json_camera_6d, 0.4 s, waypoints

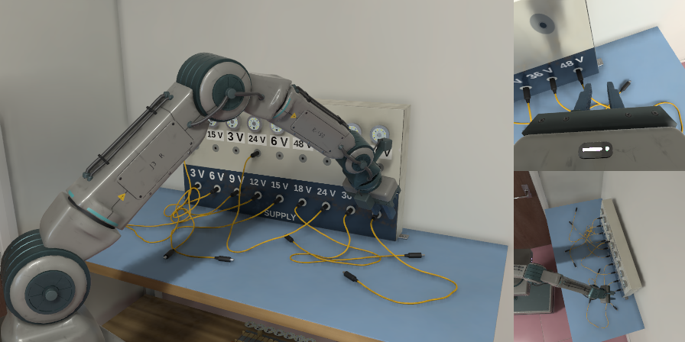R 291 92 1196, 45 58 68, 74 19 -65, 29. Base. Camera 545, -2 -96 -29
{"arm": {"position": [0.291, 0.092, 1.196], "rotation": [0.510, -0.790, 0.341, 0.735, 0.194, -0.650], "gripper": 0.029}, "base": [0.000, 0.000, 0.000]}

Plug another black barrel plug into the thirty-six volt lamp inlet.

{"arm": {"position": [0.307, 0.114, 1.157], "rotation": [0.656, -0.735, 0.172, 0.493, 0.245, -0.835], "gripper": 0.029}, "base": [0.000, 0.000, 0.000]}
